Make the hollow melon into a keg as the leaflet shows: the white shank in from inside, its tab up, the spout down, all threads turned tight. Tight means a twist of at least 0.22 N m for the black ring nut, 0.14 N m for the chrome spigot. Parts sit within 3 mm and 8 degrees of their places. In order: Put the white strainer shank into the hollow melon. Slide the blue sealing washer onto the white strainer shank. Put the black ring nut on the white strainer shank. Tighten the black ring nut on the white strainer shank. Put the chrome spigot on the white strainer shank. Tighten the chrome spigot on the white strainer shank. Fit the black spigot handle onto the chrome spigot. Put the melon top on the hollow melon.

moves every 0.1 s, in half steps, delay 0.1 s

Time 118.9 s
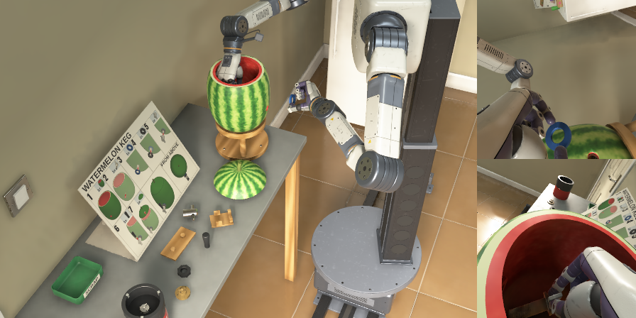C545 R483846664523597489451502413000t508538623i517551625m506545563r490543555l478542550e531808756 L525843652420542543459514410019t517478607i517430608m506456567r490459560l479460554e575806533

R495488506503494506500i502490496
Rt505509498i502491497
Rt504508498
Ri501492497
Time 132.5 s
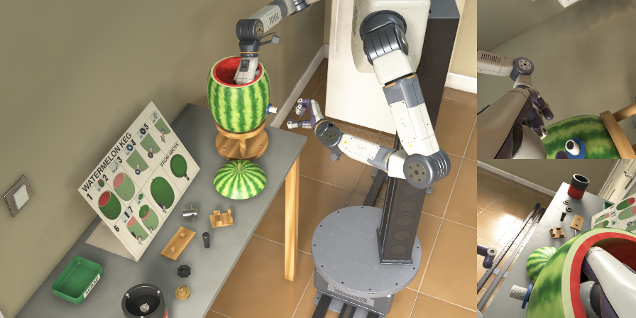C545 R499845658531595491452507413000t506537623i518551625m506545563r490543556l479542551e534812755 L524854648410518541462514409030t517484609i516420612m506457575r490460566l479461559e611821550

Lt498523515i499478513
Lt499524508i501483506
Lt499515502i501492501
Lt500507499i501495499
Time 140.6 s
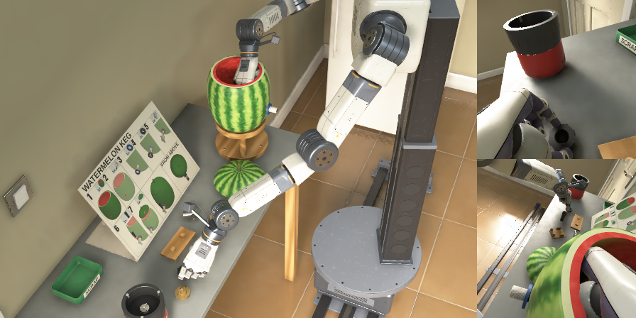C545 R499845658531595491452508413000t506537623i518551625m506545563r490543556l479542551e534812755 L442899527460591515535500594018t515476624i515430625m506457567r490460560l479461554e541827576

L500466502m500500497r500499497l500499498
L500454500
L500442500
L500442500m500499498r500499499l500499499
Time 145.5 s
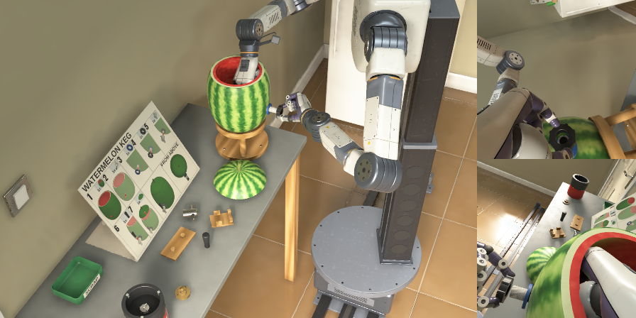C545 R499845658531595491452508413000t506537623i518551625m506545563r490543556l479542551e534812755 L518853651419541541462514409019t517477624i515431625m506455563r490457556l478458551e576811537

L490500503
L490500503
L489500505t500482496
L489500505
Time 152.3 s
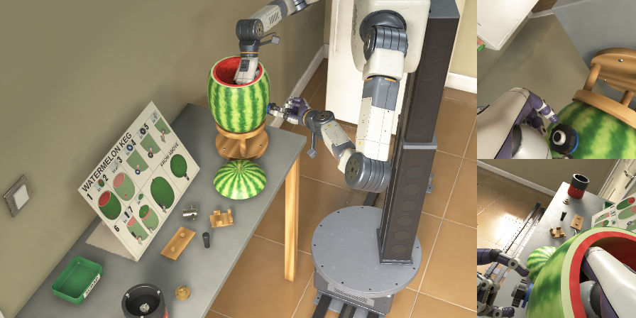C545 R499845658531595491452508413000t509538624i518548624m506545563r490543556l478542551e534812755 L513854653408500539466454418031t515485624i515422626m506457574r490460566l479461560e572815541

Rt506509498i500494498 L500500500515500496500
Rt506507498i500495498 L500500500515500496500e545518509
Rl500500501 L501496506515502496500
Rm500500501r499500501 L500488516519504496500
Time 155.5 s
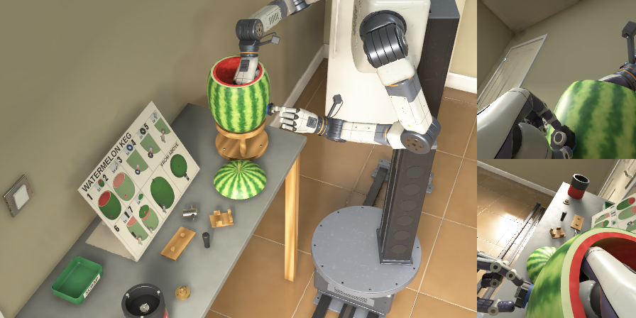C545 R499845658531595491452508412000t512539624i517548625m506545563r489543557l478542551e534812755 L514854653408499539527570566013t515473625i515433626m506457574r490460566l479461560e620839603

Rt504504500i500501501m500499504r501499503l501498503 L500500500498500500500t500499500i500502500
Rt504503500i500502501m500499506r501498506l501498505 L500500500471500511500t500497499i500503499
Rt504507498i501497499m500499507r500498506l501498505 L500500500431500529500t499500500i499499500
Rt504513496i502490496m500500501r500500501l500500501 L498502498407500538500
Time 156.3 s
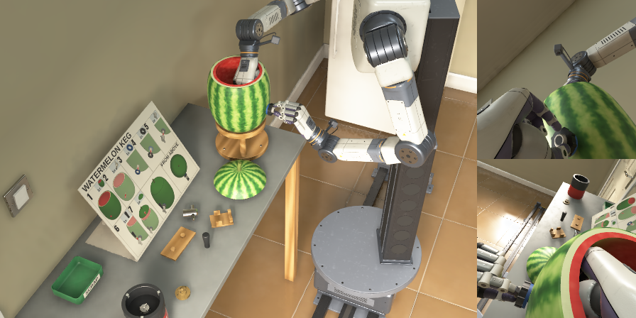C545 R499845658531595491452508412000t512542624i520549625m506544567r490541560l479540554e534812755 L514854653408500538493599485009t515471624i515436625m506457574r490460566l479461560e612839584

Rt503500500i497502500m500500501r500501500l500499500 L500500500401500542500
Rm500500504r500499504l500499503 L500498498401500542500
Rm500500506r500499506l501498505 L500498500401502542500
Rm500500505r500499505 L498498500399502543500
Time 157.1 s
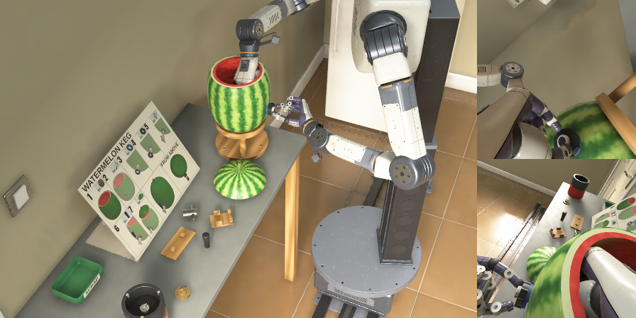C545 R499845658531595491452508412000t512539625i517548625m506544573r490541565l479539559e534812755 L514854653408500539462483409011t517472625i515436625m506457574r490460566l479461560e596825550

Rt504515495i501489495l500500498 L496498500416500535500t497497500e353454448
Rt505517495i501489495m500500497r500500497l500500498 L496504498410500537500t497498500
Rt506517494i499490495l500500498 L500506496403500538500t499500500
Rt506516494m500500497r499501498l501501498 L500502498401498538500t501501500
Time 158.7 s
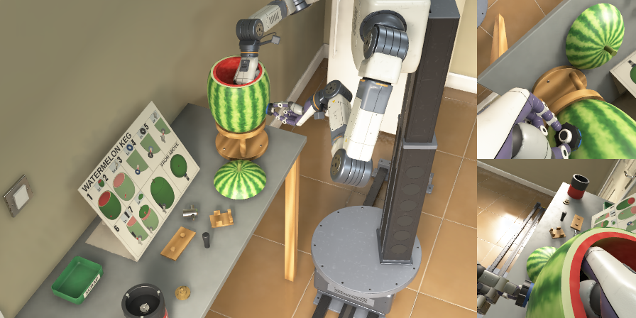C545 R499845658531595491452508413000t507545623i518545623m506544565r490542557l478542552e534812755 L514854653408500539503400506010t515471625i515435625m506457574r490460566l479461560e562829559

Rt507502500i500502501m500500504r500500504l501499503
Rr500500501
R498496500t507500500i501503501r500500501 Lt500511500i500491499
R494488501498498498500t506492501i499511503m500500503r500500502l500500502 Lt500514500i501485499
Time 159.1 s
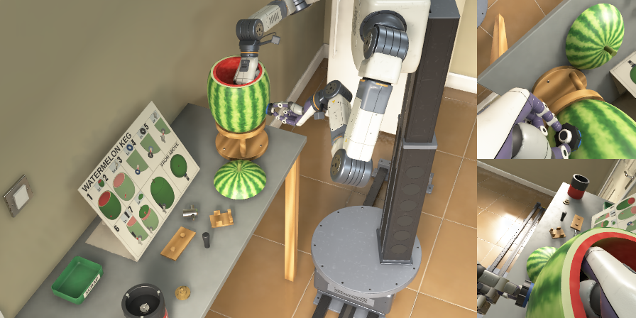C545 R499845658531595491452508413000t508545623i518545624m506544568r490541561l479541555e534812755 L514854653408500539503400506010t515471625i515435626m506457574r490460566l479461560e562829559

R489482505496496496500t506485501i499519503m500500505 Li501483499
R485482506496494496500t505483501i500519502m500500505 Li500491500
R479484510496494496500t504487501i499518501r500500502l500500502 Li499499500
R474488513495494493500i498510499
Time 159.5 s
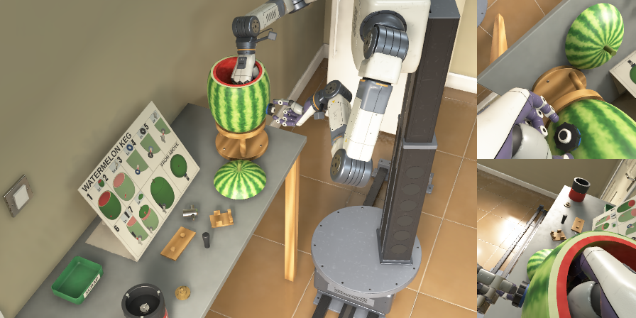C545 R497842659533594490455507411006t513531623i518560626m506544573r490541563l478541557e532810754 L514854653408499539503400506031t515484625i516419625m506457574r490460566l479461560e562829559

R472492515495492491500t501498501i498505500r500500502
R472494515495492493500i499500500l500499501
R479494512496494496500r500499501
R491498505t501501500i499499500r500499501
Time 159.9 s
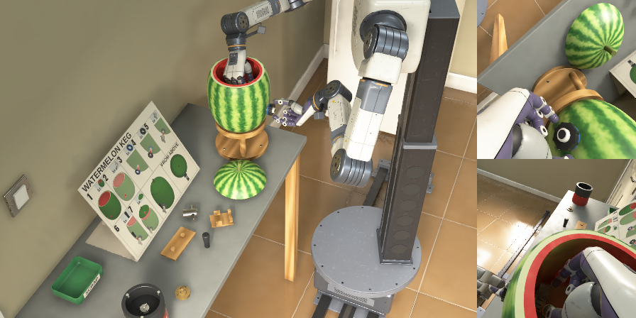C545 R491840662539592489460505408013t514527624i516567626m506544574r490541565l478540559e530809753 L514854653408499539503400506031t515485625i515421625m506457574r490460566l479461560e562829559

Rl501499501
hold
hold
L492500501
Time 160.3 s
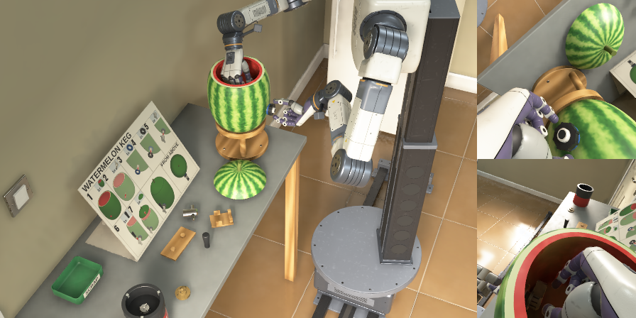C545 R490840662539591489461505408012t514528624i515566626m506544574r490540566l479539560e530808753 L514854653408499539503400506031t515485625i515421625m506457574r490460566l479461560e562829559

L486500500506500497500
L490500499540500482500
L498500498578500468500
L500500498595500460500
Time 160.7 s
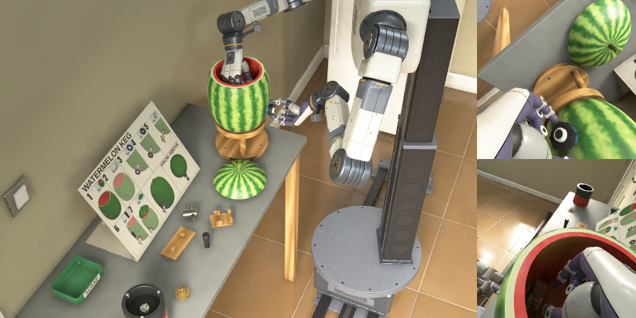C545 R490840663539591489461505408012t514528624i515566626m506544574r490540566l479539560e530808753 L512854654408500539495401486031t515485625i515421625m506457574r490460566l479461560e564824552

L502500498599502458500
L502498500601502459500
L502498504599502460500
L504502504591504461500
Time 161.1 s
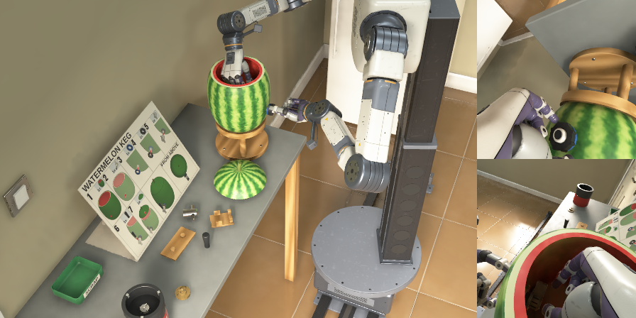C545 R490840662539591489461505408012t514528624i515566626m506544574r490540566l479539560e530808753 L511854653407499538470441425031t515485625i515421625m506457574r490460566l479461560e579820544

L506504501584504463500
L504504496586502463500e616550579
L500502496593500462500
L498500498597498460500
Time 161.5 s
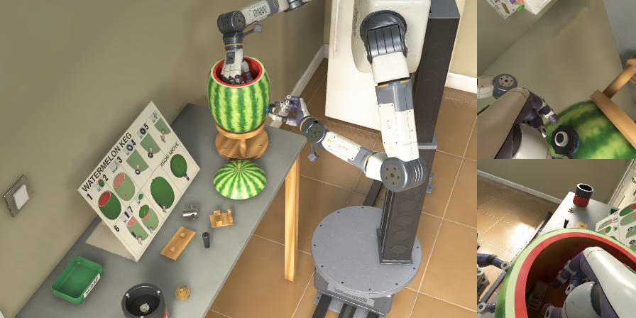C545 R491840662539591489461505408012t514528624i515566626m506544574r490540566l479539560e530808753 L512854654408501540460508409031t515485625i515421625m506457574r490460566l479461560e603830558

L498500500599498458500
L498500500601498459500
L498500502601498459500
L500500502599498458500
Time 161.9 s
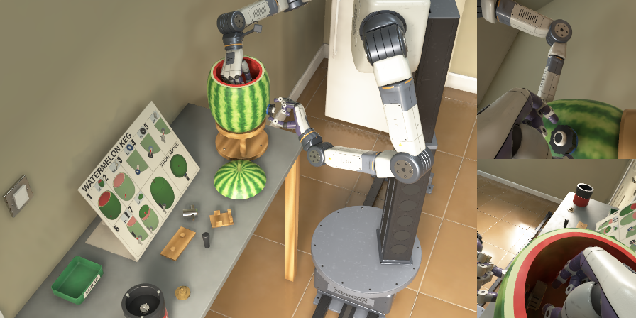C545 R490840662539591489461505408012t514528624i515566626m506544574r490540566l479539560e530808753 L512854653408500539478583449031t515485625i515421625m506457574r490460566l479461560e608838576

L500500502599498458500
L500500502599500458500
L500500504599500458500
L500500504599500458500
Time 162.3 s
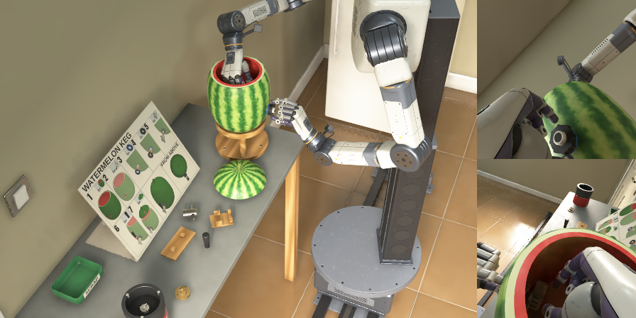C545 R490840662539591489461505408012t514528624i515566626m506544574r490540566l479539560e530808753 L512854653408499539503600509031t515485625i515421625m506457574r490460566l479461560e611841592

L502498504599500456500e534496562
L502498502576500466500
L502500502538500484500
hold
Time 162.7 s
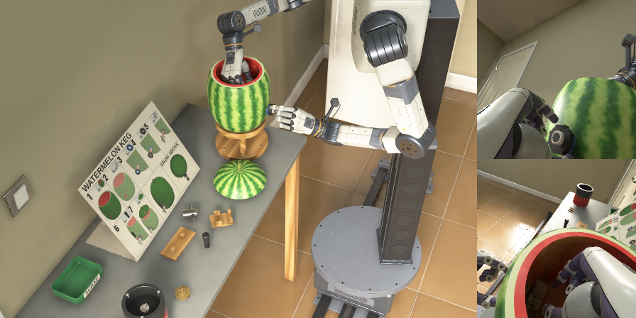C545 R491840663539591489461505408012t514528624i515566626m506544574r490540566l479539560e530809753 L512854653408499539527572564031t515485625i515421625m506457574r490460566l479461560e617840601

L498500500
hold
hold
hold
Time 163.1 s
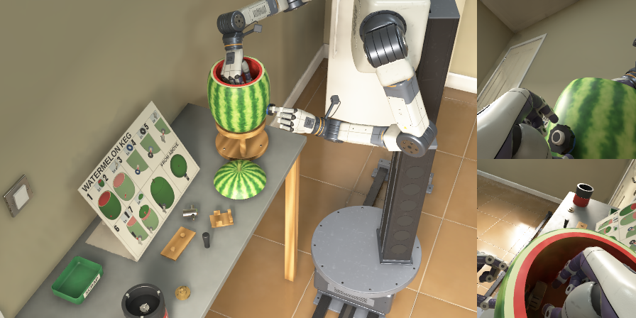C545 R490840662539591489461506408012t514528624i515566626m506544574r490540566l479539560e530808753 L512854653408499539527571565031t515485625i515421625m506457574r490460566l479461560e617840601

L502498502
hold
hold
hold
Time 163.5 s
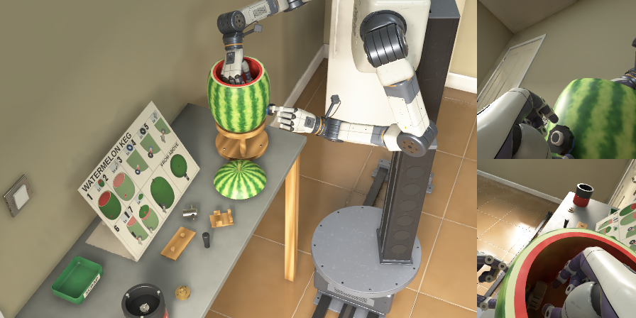C545 R490840662539591489461505408012t514528624i515566626m506544574r490540566l479539560e530808753 L512854653408499539527571565031t515485625i515421625m506457574r490460566l479461560e617840601

L500502498t500487500i500512500
L498504496
Lt500488500i500512500
Lt500498499i501502499
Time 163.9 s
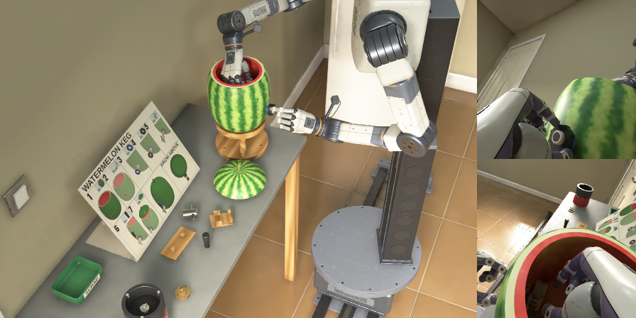C545 R491840662539591489461505408012t514528624i515566626m506544574r490540566l479539560e530808753 L512854653408499539527571565019t515477625i514428626m506457574r490460566l479461560e617840601

Lt501493498i502508498m500500498r500500498l500500498
L500500500498500500500t501487496i502513496m500500497r500500497l501500497
L502500500487500505500m500500497
L504500498475500511500t501485496i501514497m500500497r500500497l501499497
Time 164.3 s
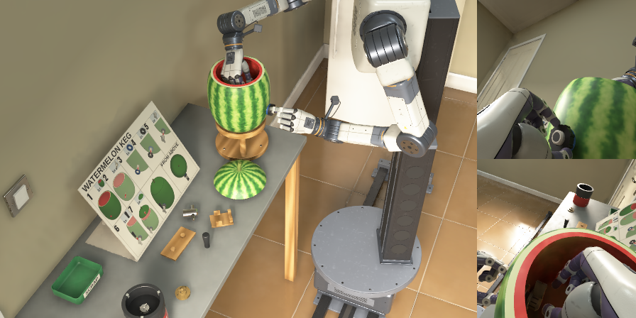C545 R490840662539591489461505408012t514528624i515566626m506544574r490540566l479539560e530808753 L512854653408499539526574562018t515476624i515430625m506457571r490460564l479461557e616840601

L504500496468500513500m500500497r500500497
L504500496466500514500t501486497m500500497l500500498
L504500498468500515500m500500497r500500497l500500498
L504500498468500515500
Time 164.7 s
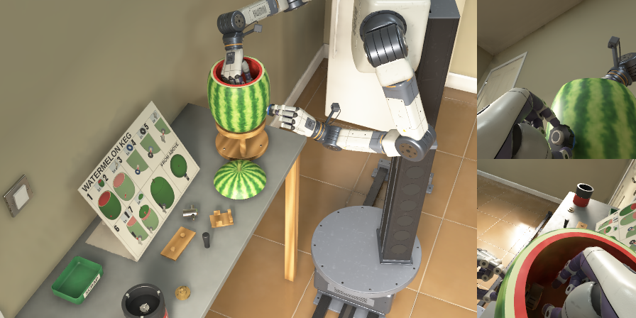C545 R490840662539591489461505408012t514528624i515566626m506544574r490540566l479539560e530808753 L513854653408499539518589543018t515476624i515429625m506457567r490460561l479461555e614840596

L504500498468500515500m500500497r500499497l500499498
L504500498470500513500
L502500498481500508500
Lm500499498r500499498l500499498
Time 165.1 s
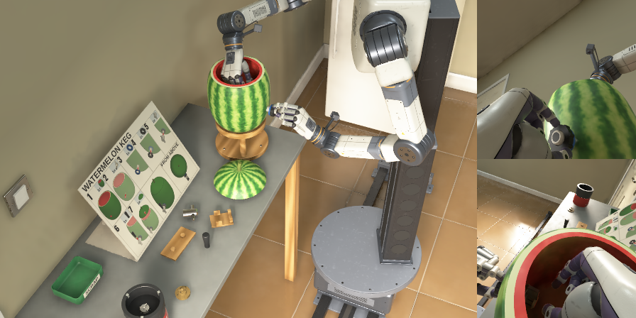C545 R490840662539591489461505408012t514528624i515566626m506544574r490540566l479539560e530808753 L514854652408499539509597524018t515476624i515429625m506457565r490459558l479460553e613840592

hold
hold
R511506495502502504500 Lt500486497m500499499r499499499
R521512490503504508500
R525516489505506509500
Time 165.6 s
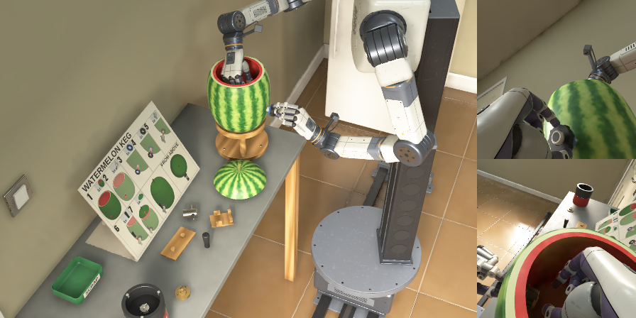C545 R492841662537592489460505408012t514528624i515566626m506544574r490540566l479539560e531809754 L514854652408499539509597524019t515476624i515429625m506455563r490458556l478459551e613840592

R523516490505506507500
R517514492503504506500
R515514494503502506500
R511512493504502504500
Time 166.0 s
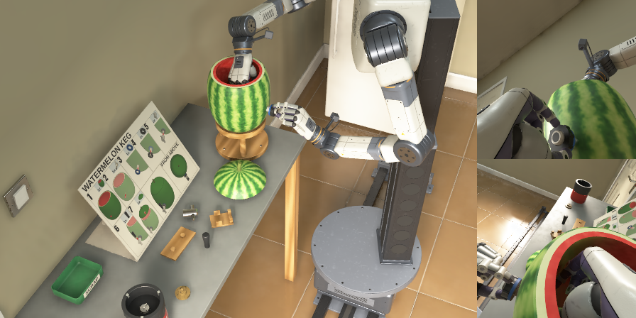C545 R496844660531595491456506410012t514528624i515566626m506544574r490540566l479539560e533811755 L514854652408499539509597524019t515476624i515430625m506455563r490458556l478459551e613840592

R509510495502502502500
R506506497502502502500
hold
hold
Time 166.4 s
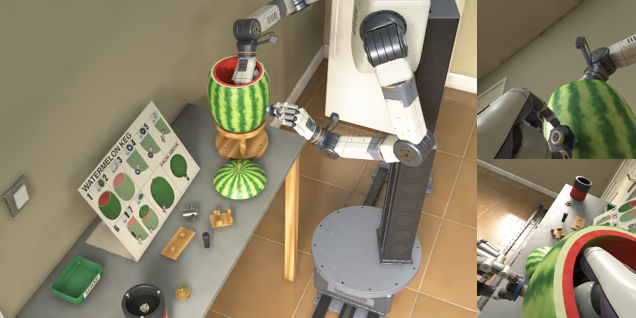C545 R498846659530595492455507411012t514528624i515566626m506544574r490540566l479539560e534812755 L514854652408499539509597524019t515476624i515430625m506455563r490458556l478459551e613840592

hold
Rt501505500i500495500
hold
Ri500495500
Rt500504500i500494500
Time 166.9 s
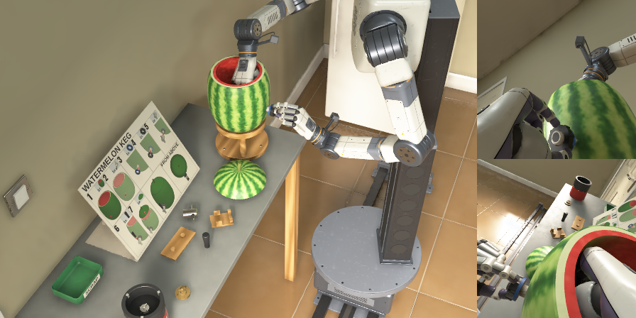C545 R498846659530595492455507411006t515532624i515562626m506544574r490540566l479539560e534812755 L514854652408499539509597524019t515476624i515430625m506455563r490458556l478459551e613840592

Rt500504500i501495500
Rt500504500i501494500
Rt500504500i501494500
Rt499504500i500496500
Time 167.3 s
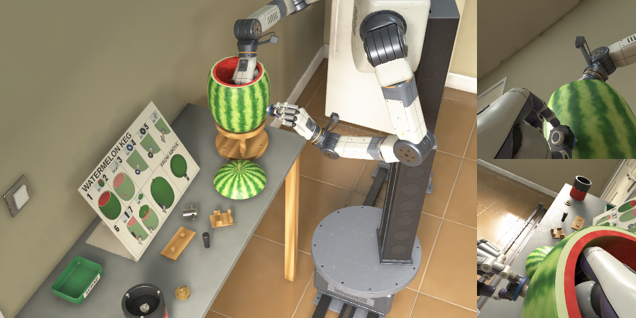C545 R498846659530595492455507411000t515536624i516557626m506544574r490540566l479539560e534812755 L514854652408499539509597524019t515476624i515430625m506455563r490458556l478459551e613840592

Rt500504500i500499499
Rt500503499i501492498
Rt501509496i502487495m500500498r500500498l500501498
Rt502516493i504481492m500500497r500500497l500500497
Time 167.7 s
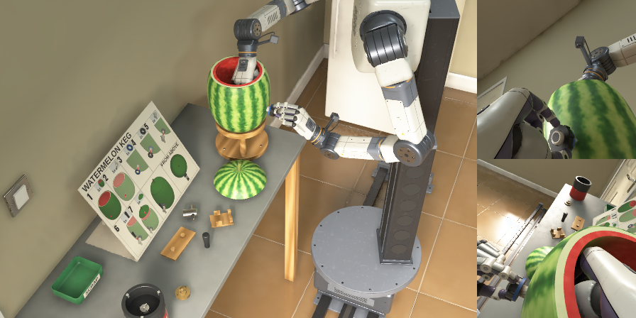C545 R497846659530595492455507411000t515537625i516554626m506544574r490540566l479539560e534812755 L514854652408499539509597524019t514476624i515430625m506455563r490458556l478459551e613840592

Rt502518493i504481492m500500497l501500497
Rm500500497r500500497l501500497
Rm500500497r500500497
Rm500500497l500500498
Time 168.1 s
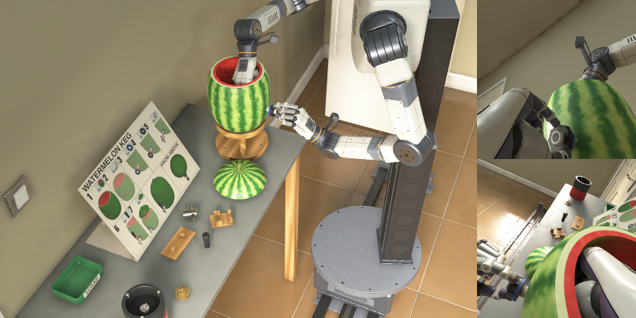C545 R498846659530595492455507411000t515538624i516553626m506544570r490540562l479539556e534812755 L514854652408499539509597524019t514476624i515430625m506455563r490458556l478459551e613840592

Rm500500497r500500497l500500498
L502500500477500510500
Rm500500497r500501497l500501498 L502500500439500526500
L500500500409500539500
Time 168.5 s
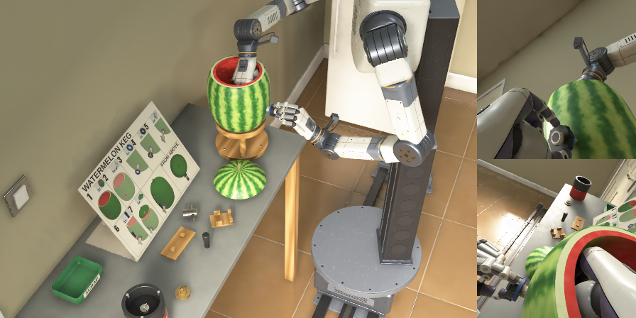C545 R498846659530595492455507411000t515538624i516553626m506544567r491540559l479539554e534812755 L514854652408499539504599512019t515476624i515430625m506455563r490458556l478459551e612840588

Rt502517494m500500497l500501498 L498500498401500542500
Rr499501499 L498500498399500543500
L500500500399500543500
L500500500399500543500
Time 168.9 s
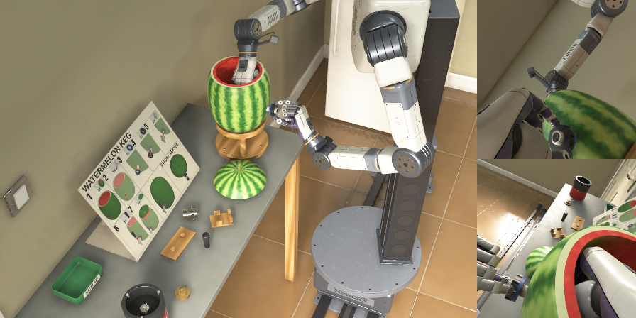C545 R497846659530595492455507411000t515537624i516553626m506544564r490542557l479541552e534812755 L514855652408500539473572436019t516476624i515430625m506455563r490458556l478459551e609836572

Rt503518493i503483493m500501499r500501499l500501499 L500500500401500544500
L500500500401502542500
L500500500399502541500
L500498500403500542500
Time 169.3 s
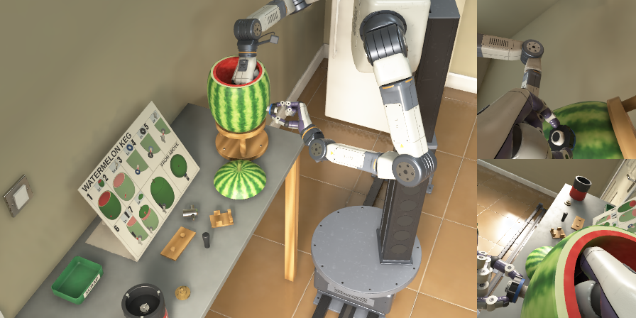C545 R497846659530595492455507411000t515537624i518553626m506545563r490542556l478541551e534812755 L514855653408500539461510408019t516476624i515430625m506455562r490458556l478459551e602828555

L500494502409500541500e374446416
L498494500412500537500e358450440
L498500498405500538500
L500500498401500540500
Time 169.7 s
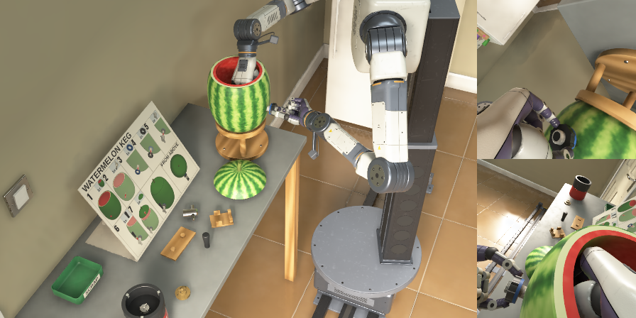C545 R497846659530595492455507411000t515537624i519553626m506545563r490542556l478542551e534811755 L513854653408499539470440426019t517476624i515429625m506455562r490458556l478459551e577819543

L500500498399500539500
L500502502399500539500
Rt504518493r500501500 L500502502401498542500t498487497i503515497r500499500l500499500
L502500502412498537500
